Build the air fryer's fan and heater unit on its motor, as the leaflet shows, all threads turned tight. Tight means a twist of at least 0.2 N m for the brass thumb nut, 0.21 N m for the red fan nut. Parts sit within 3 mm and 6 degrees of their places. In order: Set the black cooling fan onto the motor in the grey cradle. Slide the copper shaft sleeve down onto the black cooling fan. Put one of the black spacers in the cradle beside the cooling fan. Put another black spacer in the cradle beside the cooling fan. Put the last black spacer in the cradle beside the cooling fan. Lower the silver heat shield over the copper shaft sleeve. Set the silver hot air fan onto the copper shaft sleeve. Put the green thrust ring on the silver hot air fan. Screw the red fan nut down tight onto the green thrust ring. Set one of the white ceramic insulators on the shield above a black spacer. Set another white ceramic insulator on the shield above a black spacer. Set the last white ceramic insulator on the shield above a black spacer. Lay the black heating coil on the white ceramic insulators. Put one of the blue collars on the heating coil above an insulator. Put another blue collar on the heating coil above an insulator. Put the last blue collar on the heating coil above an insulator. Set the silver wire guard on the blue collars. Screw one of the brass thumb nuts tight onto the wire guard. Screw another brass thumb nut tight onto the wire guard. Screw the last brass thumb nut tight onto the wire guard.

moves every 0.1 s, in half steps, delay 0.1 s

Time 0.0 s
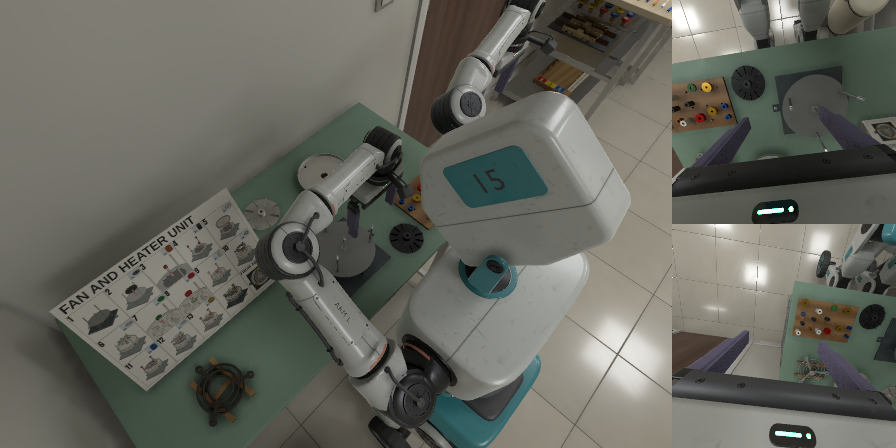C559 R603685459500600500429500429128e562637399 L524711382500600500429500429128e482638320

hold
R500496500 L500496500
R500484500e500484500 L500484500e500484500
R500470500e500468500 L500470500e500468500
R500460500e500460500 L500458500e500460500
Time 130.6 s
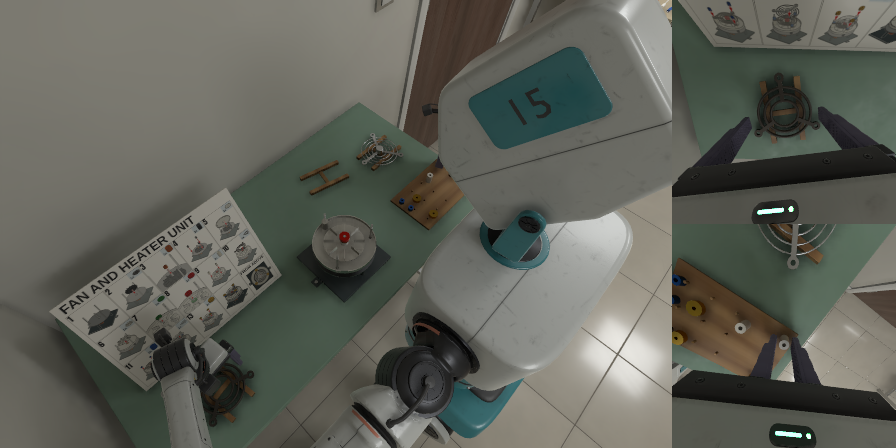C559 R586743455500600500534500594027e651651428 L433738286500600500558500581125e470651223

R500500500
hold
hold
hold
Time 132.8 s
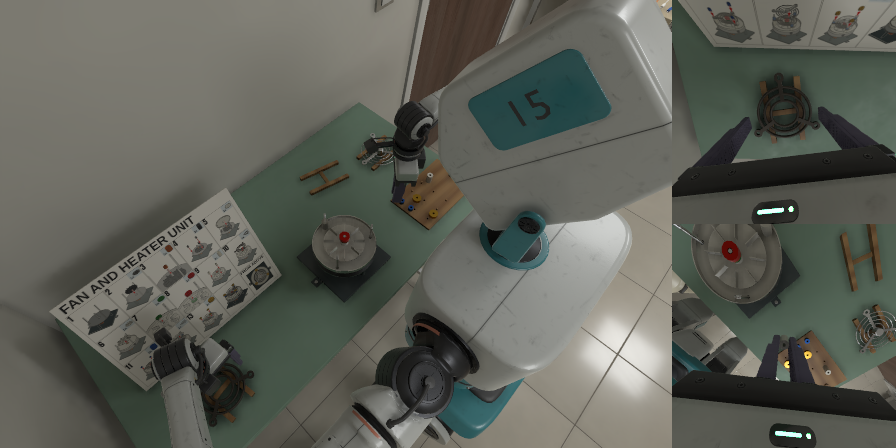C559 R539709396500600500501500600017e602636435 L433738286500600500558500581125e470651223

R440470424500486502500e412470465
R453482441498492502500
R472502465498496500500
R486516485
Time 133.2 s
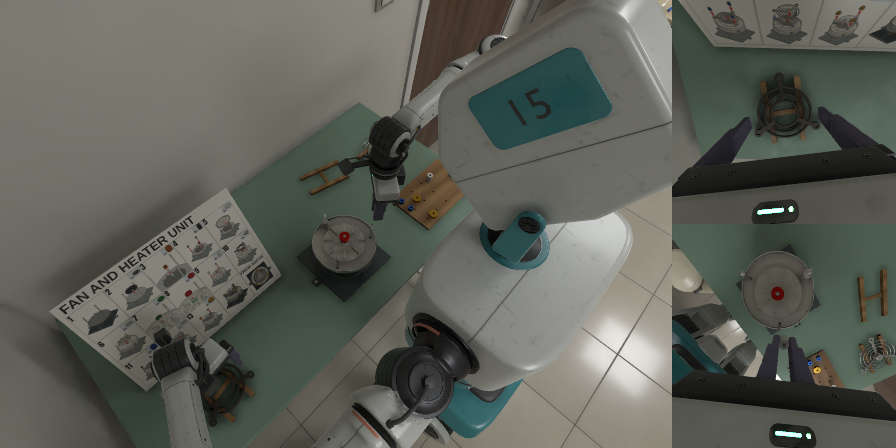C559 R526703379500600500492500600017e582631428 L433738286500600500558500581125e470651223

R496516496
R500510500
R500504500500500502500
hold
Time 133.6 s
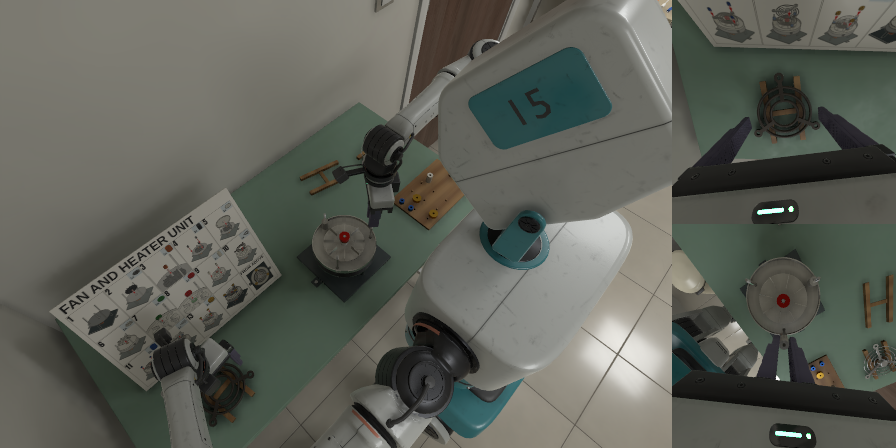C559 R524705377500600500491500600017e579632427 L433738286500600500558500581125e470651223

hold
R500500502
R500502502
hold
R500506500
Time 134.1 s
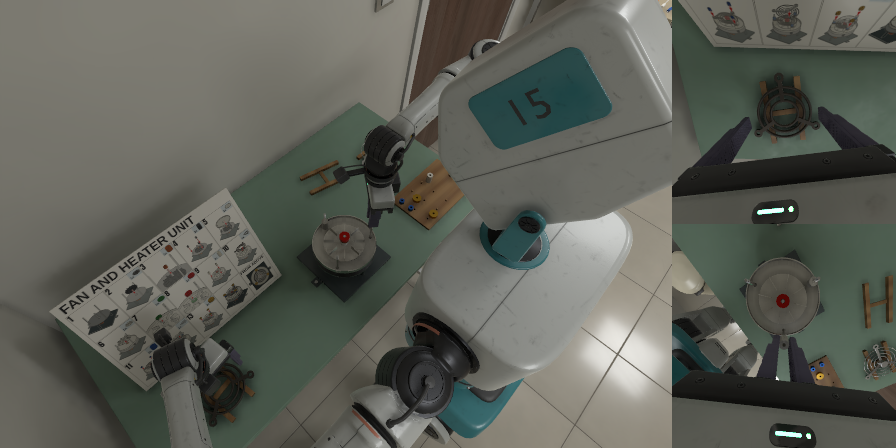C559 R524706377500600500491500600017e580632427 L433738286500600500558500581125e470651223

R500508500
R502508500
R500510500
hold
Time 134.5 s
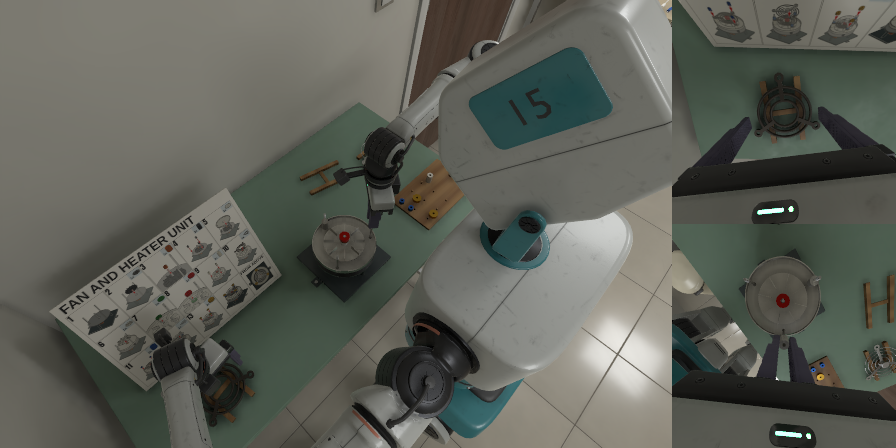C559 R524707377500600500491500600017e580633427 L433738286500600500558500581125e470651223

hold
hold
R500516500
R500532500
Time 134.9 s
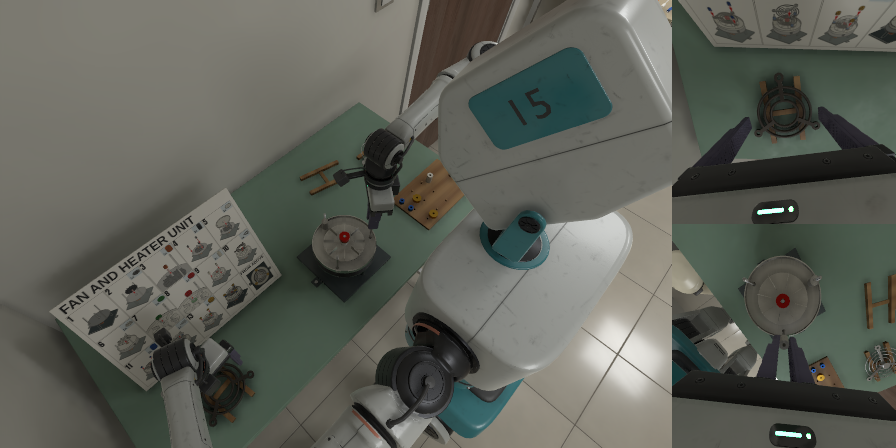C559 R524708377500600500491500600017e580633427 L433738286500600500558500581125e470651223

R500550500
R500564500
R500568500
R500534500
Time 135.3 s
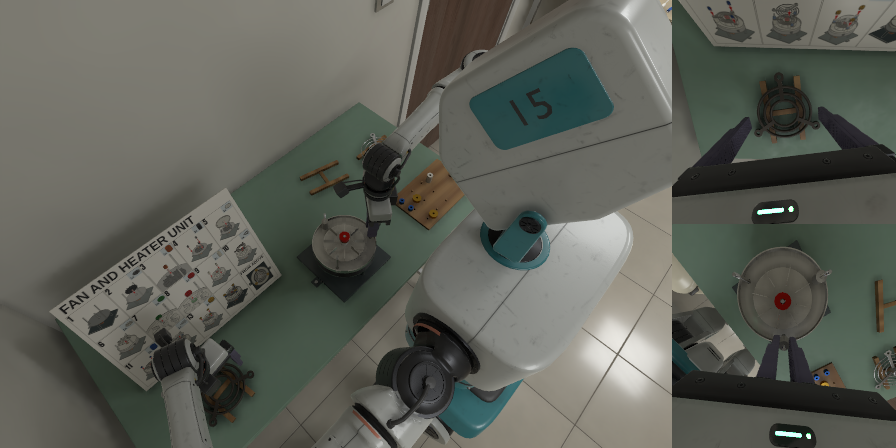C559 R524720377500600500491500600017e578639427 L433738286500600500558500581125e470651223

R500516500500500500500
R500508500498500500510
R500504500500500500506
hold
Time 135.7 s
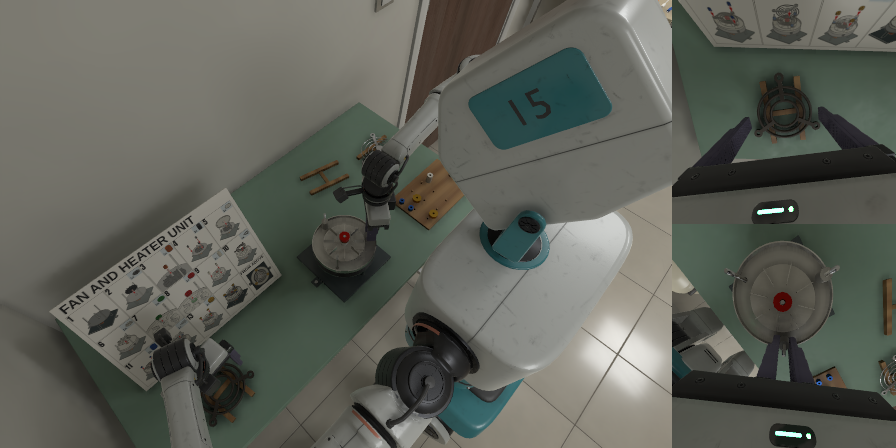C559 R524723377500600499491501600020e578642428 L433738286500600500558500581125e470651223

hold
hold
hold
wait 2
R500484500
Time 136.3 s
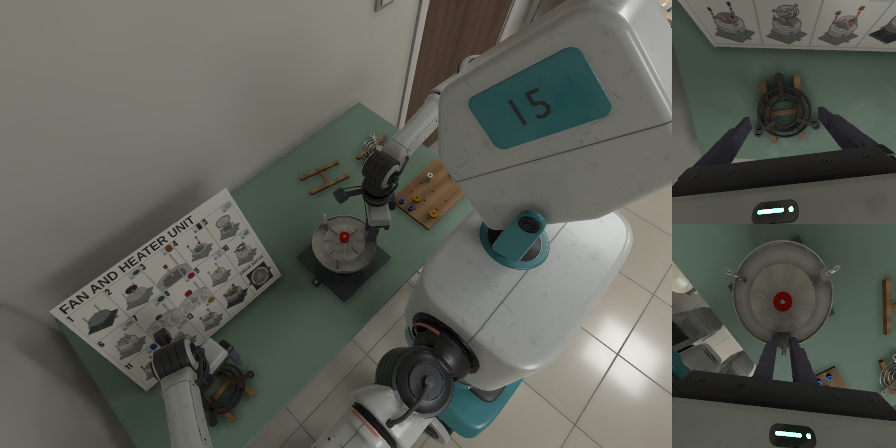C559 R524723377500600500491500600023e578642427 L433738286500600500558500581125e470651223

R500466500
R500442500
R502426502500500500504
R512438515
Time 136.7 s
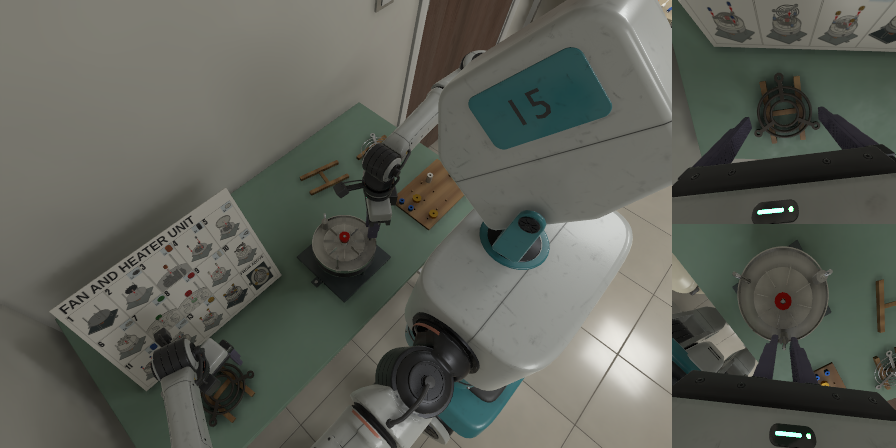C559 R524716377500600500491500600023e579638427 L433738286500600500558500581125e470651223

R525462531
R546494557
R565520578e592512532
R571536585e606520531
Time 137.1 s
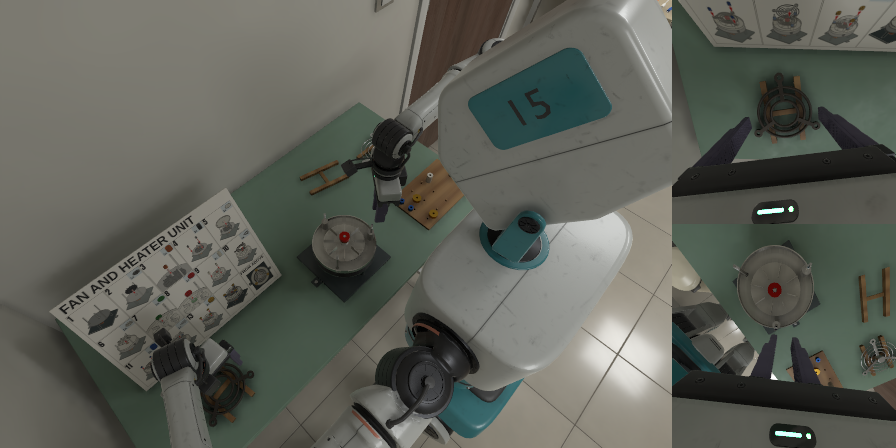C559 R532708386500600500491500600027e594635433 L433738286500600500558500581125e470651223

R572540587e609526523
R574544589e608532513
R574544589e605532503
R574542589e600526493
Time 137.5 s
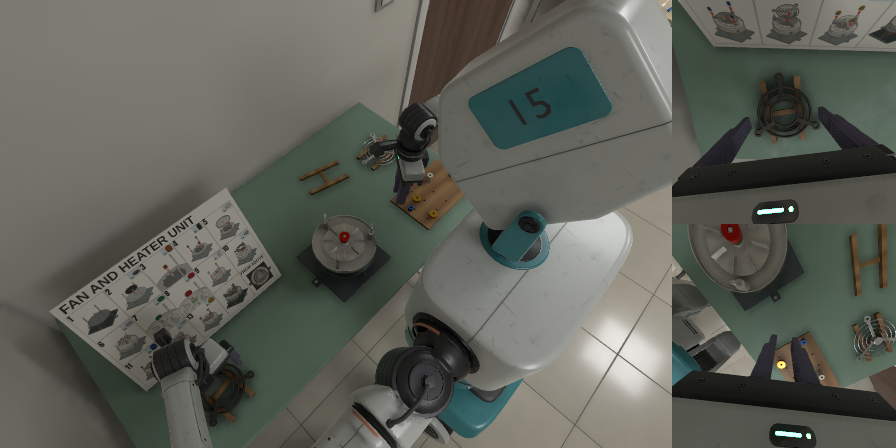C559 R548717406499600500491500600027e620642437 L433738286500600500558500581125e470650223

R572542589e593522486
R572544589e586520481
R572542587
R564538576
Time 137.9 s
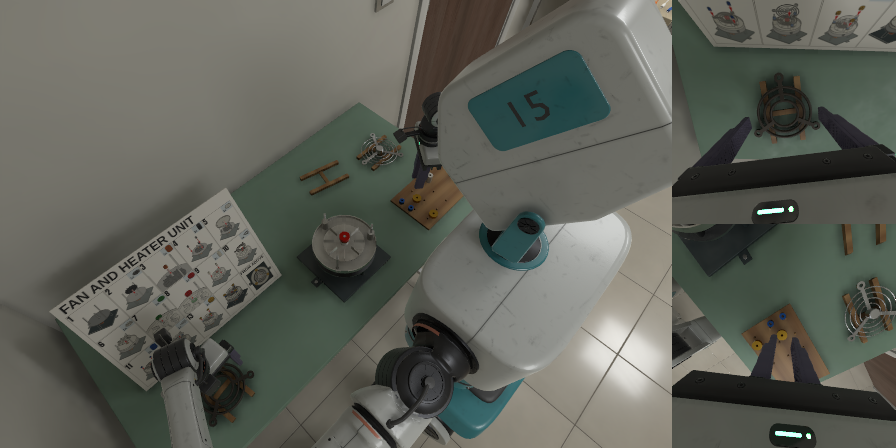C559 R564727426500600499491501600027e640647433 L433738286500600500558500581125e471652223

R551534561
R535526543
R519518524
R509512511
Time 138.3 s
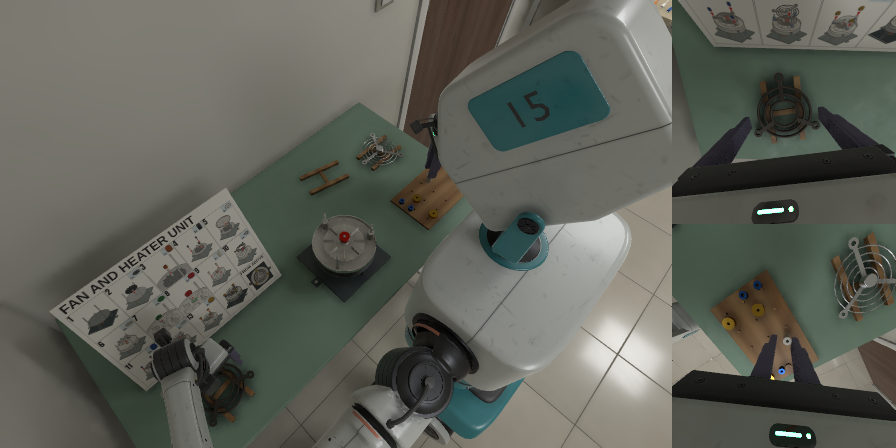C559 R574733438500600500491500600027e647649430 L433738286500600500558500581125e471651223

R502508504
hold
hold
hold
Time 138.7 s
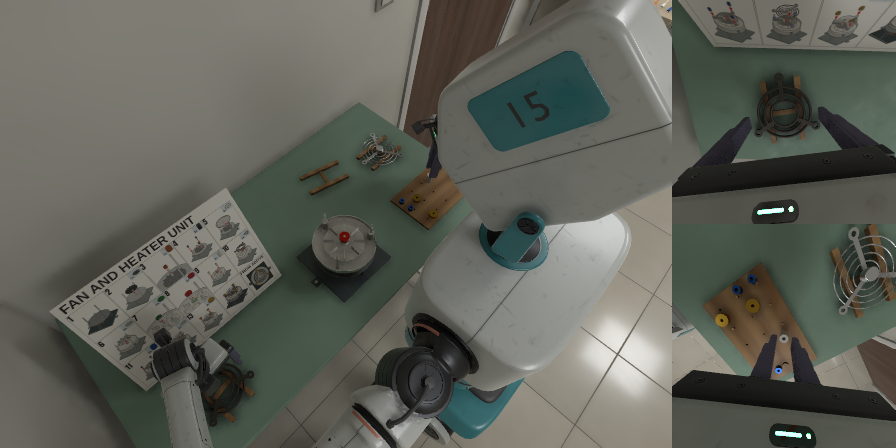C559 R575735439500600500491500600027e647649430 L433738286500600500558500581125e470651223

R500514500500490500500
R498530500500482500500
R498532500500488500500
R500528500
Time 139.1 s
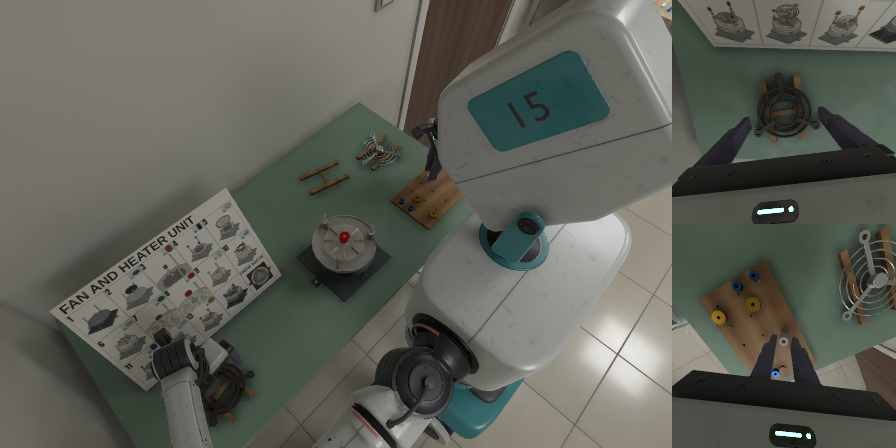C559 R574740439500600500483500598027e646651430 L433738286500600500558500581125e470651223

R502518500
R502510500
hold
hold
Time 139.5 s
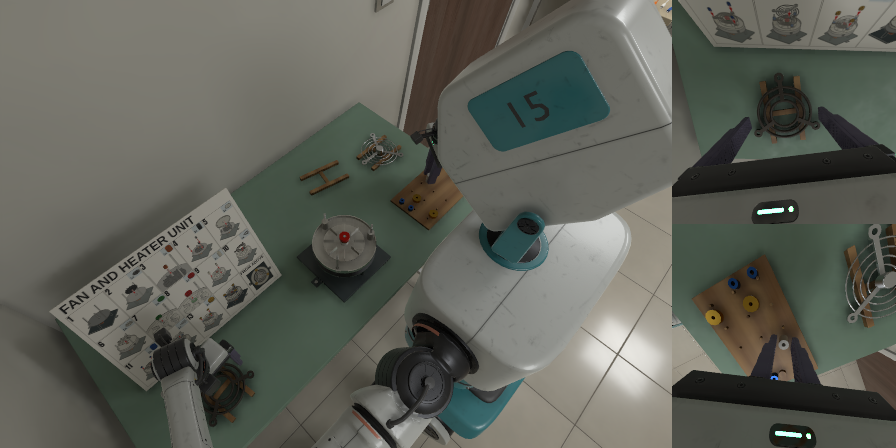C559 R575742439500600500483500598027e646651431 L433738286500600500558500581125e470651223

R498498500500500500473
hold
R500500500
hold
hold
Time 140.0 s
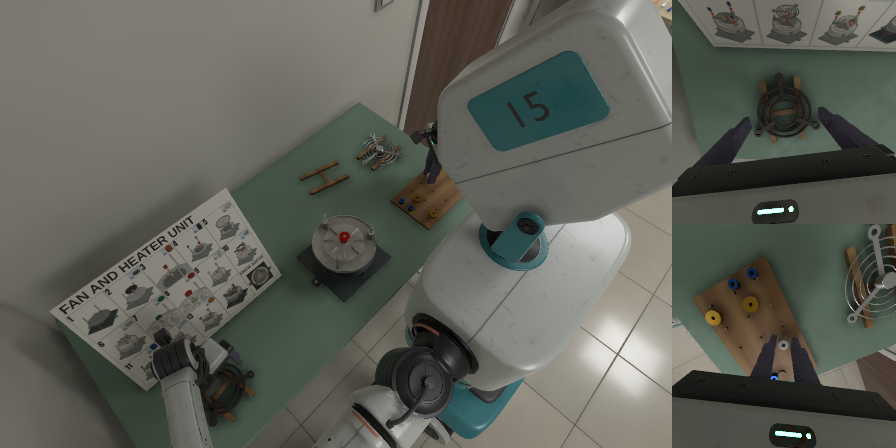C559 R574742439500600500483500598017e645651431 L433738286500600500558500581125e470651223

hold
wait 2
R498486498
R493470491500498500500
R475456469500490500500
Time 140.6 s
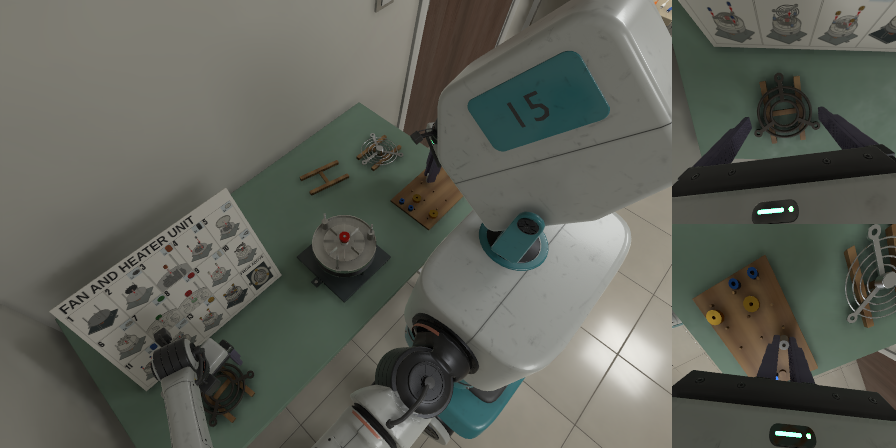C559 R574741439500600500483500598017e646651430 L433738286500600500558500581125e470651223

R454450447500482500500e463482514
R436446430500476498500e440476523
R429448419500472500500e424476522
R427450415500472500500
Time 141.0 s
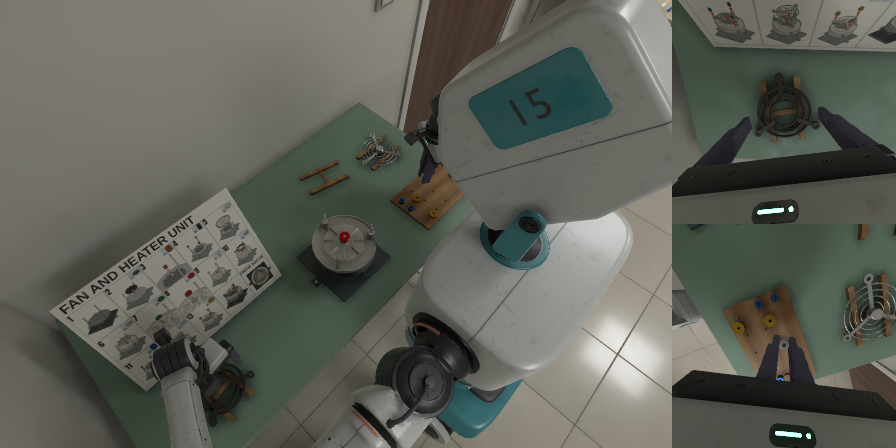C559 R565730428500600500471500596017e638647433 L433738286500600500558500581125e470650223

R427450415498472500500
R427448417498472500500
R427450417498472500500
R427450415498472500500
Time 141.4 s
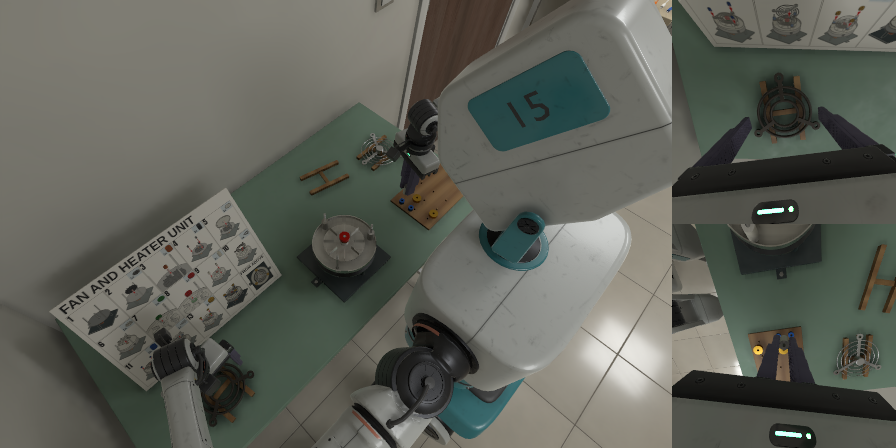C559 R547717407500600501448500585017e612640436 L433738286500600500558500581125e470651223

R427450415500472500500e392464483
R427450417500470502500e397462475
R425454416498470502500e400470466
R424466412498472500500
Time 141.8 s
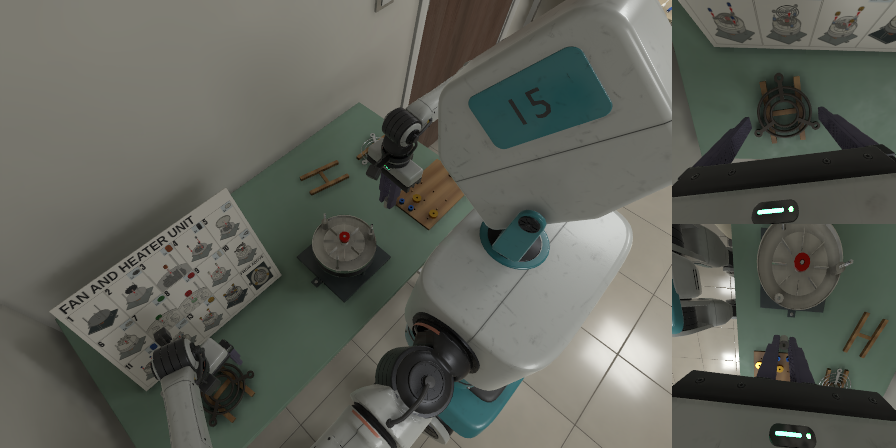C559 R532707390500600501432499573017e594634433 L433738286500600500558500581125e470650223

R422478410500472500500
R420490410498472502500
R420498410498472502500
R429504421500472502500
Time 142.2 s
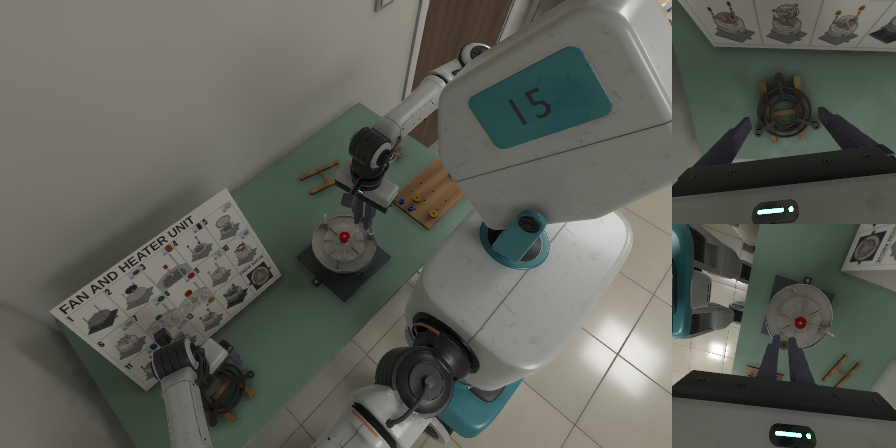C559 R515702370501600500418501557017e570632421 L433738286500600500558500581125e470650223

R443508436500476502500
R464514460498486502500
R482516480
R491512495
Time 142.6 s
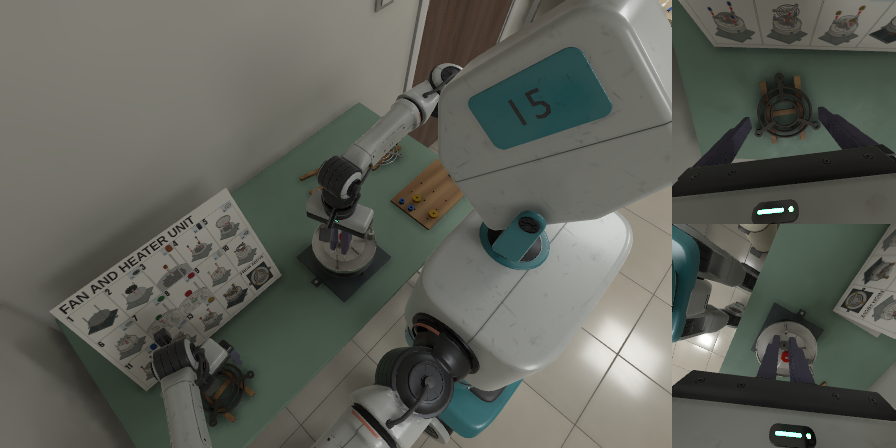C559 R503704356501600500409501542017e556633408 L433738286500600500558500581125e470650223

R496508498
R500504500
hold
hold
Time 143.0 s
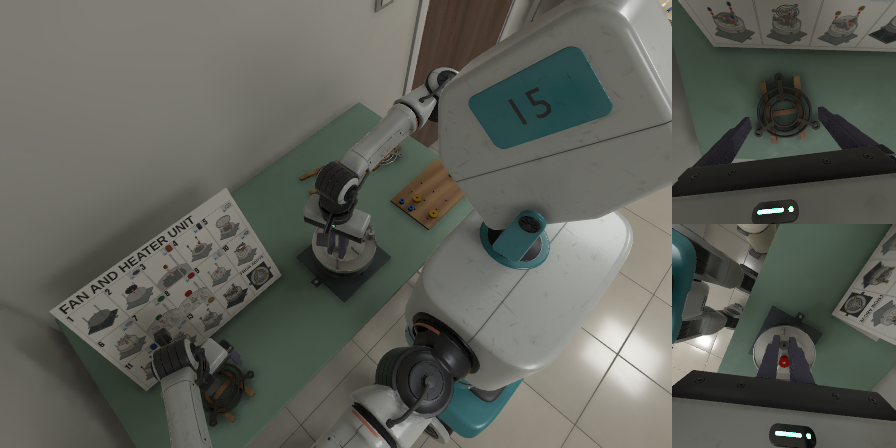C559 R502706355500600500409500542017e555635407 L433738286500600500558500581125e470650223

hold
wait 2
R500504500
R500506500
R500508500
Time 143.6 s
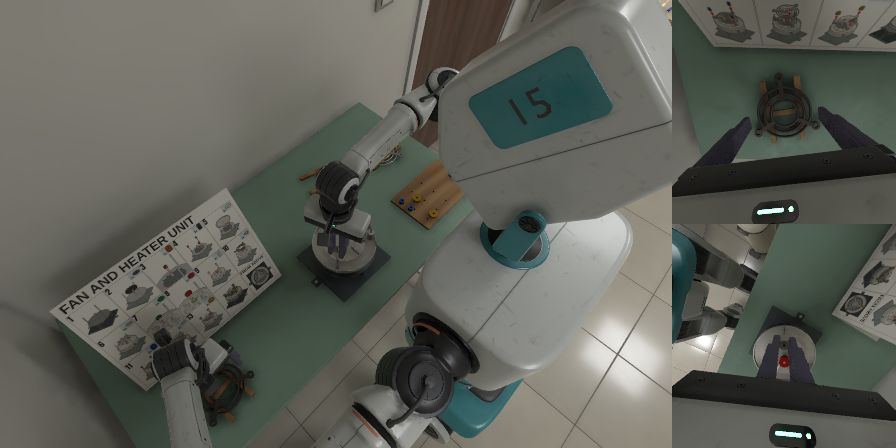C559 R502706355500600500409500542017e555635408 L433738286500600500558500581125e470650223

R500508500
R500508500
hold
hold
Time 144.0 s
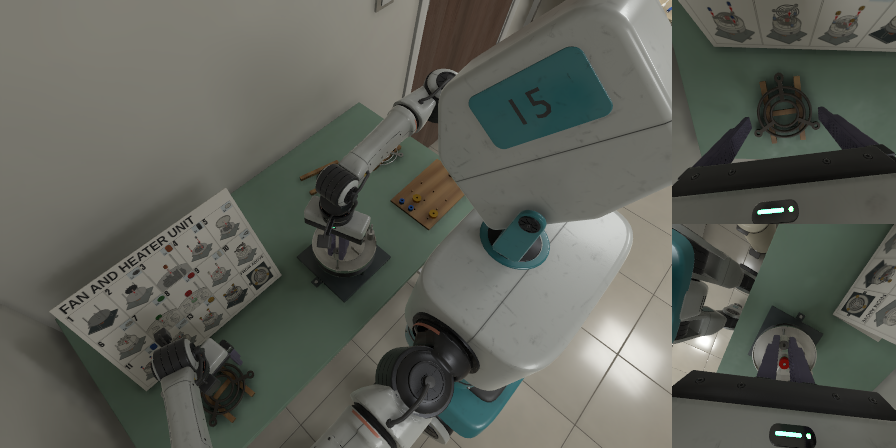C559 R502708355500600500409500542017e555636408 L433738286500600500558500581125e470650223

hold
R500516500
R500534500
R500550500
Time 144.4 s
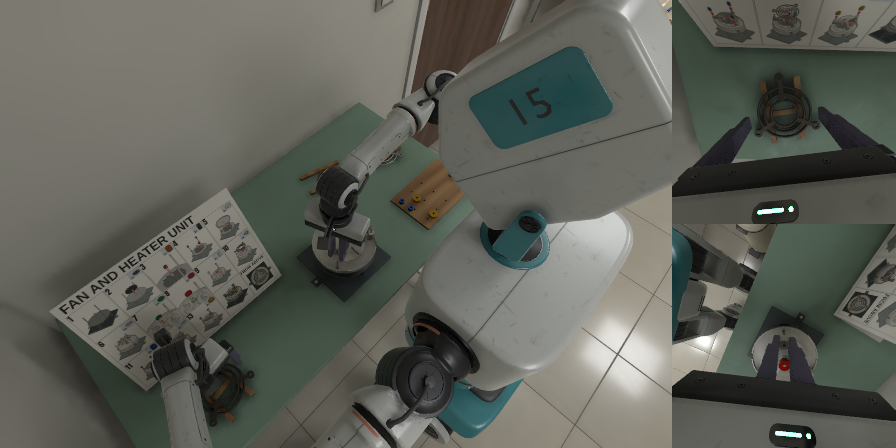C559 R502711355500600500409500542017e555638408 L433738286500600500558500581125e470650223

R500558498
R500548500
R500532500
R500518500
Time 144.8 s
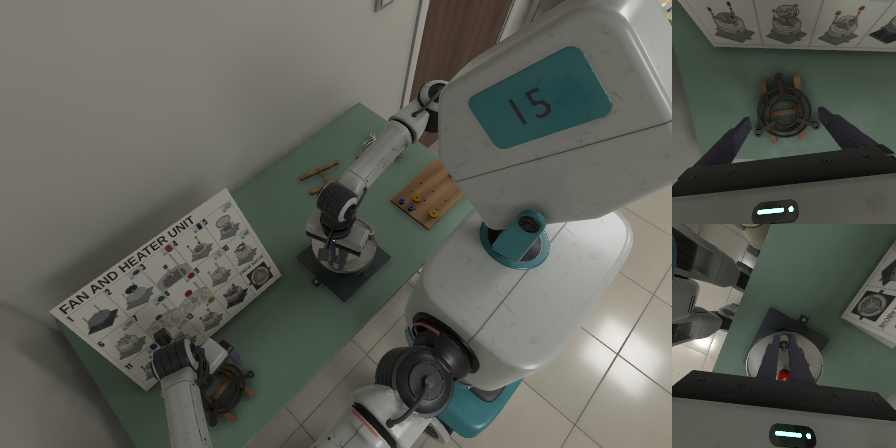C559 R502721355500600500409500542017e554642408 L433738286500600500558500581125e470650223

R500508500500502500510
R500504500500502500507
hold
hold
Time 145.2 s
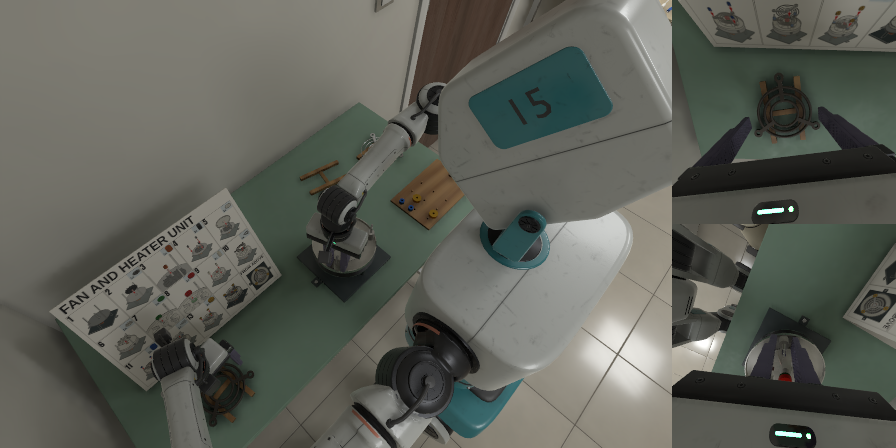C559 R502723355500600500410500543027e554644408 L433738286500600500558500581125e470650223

hold
hold
hold
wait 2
R500486502
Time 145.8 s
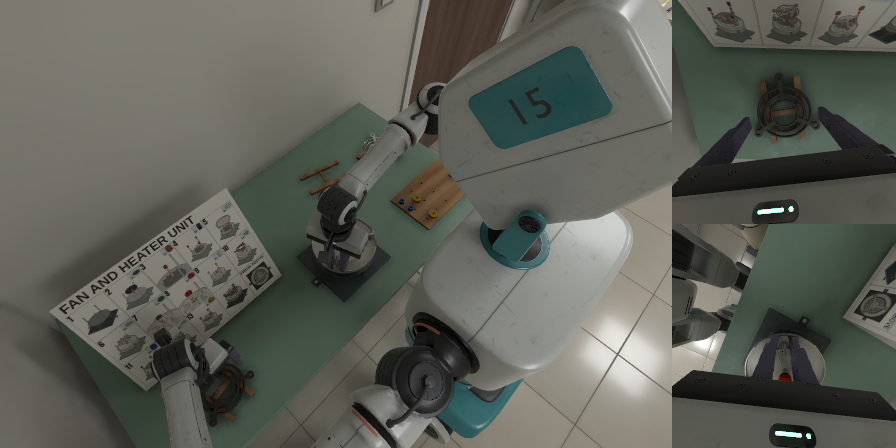C559 R502723355500600500410500543024e554644408 L433738286500600500558500581125e470650223

R500470502
R500448500
R500434500e506456497 L500498500
R507440509e513458505 L500490500
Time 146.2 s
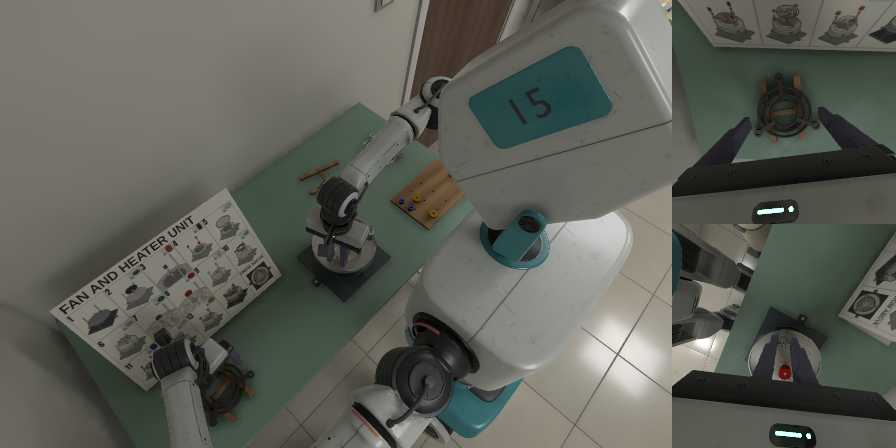C559 R502714355500600500410500543024e554640408 L433738286500600500558500581125e470650223

R516456520e520474516 L500484500
R537474544500502500500e540488540 L500494500
R556488568500506500500 L500508500
R565496584500508500500 L500512500
